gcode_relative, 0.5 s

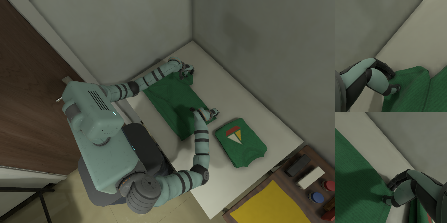R 551 -41 793, 0 0 -100, 100 2 0, 23, tips 13 22 104, 18 57 105, 3 58 105. L 620 289 793, 0 0 -100, -100 -2 0, 23, tips 13 -22 104, 17 -57 105, 4 -58 105. Base. Camera 207 -332 1859, 12 40 -91, 84 -53 -12

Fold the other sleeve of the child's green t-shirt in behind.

T1 G91 G1 X-3.3 Y0.6 Z-1.1 A0.0 B0.0 C0.0 S0.0
T1 M100 (thumb) 5.3 37.2 -23.1
T1 M100 (index) -1.1 -28.7 -14.6
T1 M100 (middle) 0.5 -16.6 -6.2
T2 G91 G1 X-2.9 Y0.3 Z-0.6 A0.0 B0.0 C0.0 S0.0
T2 M100 (thumb) 6.4 -41.2 -27.1
T2 M100 (index) -1.7 30.8 -16.4
T2 M100 (middle) 0.8 19.2 -6.9
